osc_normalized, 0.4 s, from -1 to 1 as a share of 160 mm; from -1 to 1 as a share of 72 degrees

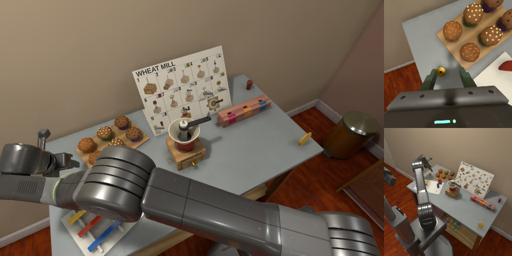R 605 578 109, 38 -7 -92, -19 -98 0, 56. Base. Camera 116 281 764, 58 -22 -79, -38 -93 -1

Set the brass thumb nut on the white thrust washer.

[0.013, 0.152, -0.193, -0.002, 0.009, 0.124, -0.02, 0.000, 0.000, 0.000]
